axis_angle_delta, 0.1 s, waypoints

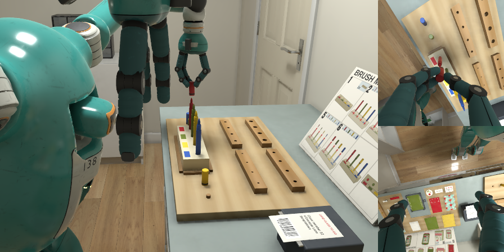R 321 -354 373, 0 0 -100, 0 100 0, 126, tips 0 -75 146, 12 74 147, -12 74 147. L 350 353 219, 0 0 -100, 93 -38 0, 6, tips 0 13 145, 12 -9 147, -12 -12 146. Base. Camera 378 -688 493, -3 93 -37, 100 4 1

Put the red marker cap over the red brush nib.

right position: 0.0 0.0 0.0; rotation: -0.81 -0.54 0.22 0.1
left position: -0.2 0.4 -0.4; rotation: 0.42 -0.05 -0.90 0.7; gripper: 0.0; thumb: 0.0 -0.7 -0.3; index: 0.0 0.5 -0.2; middle: 0.0 0.5 -0.2
base: -0.1 0.0 0.0
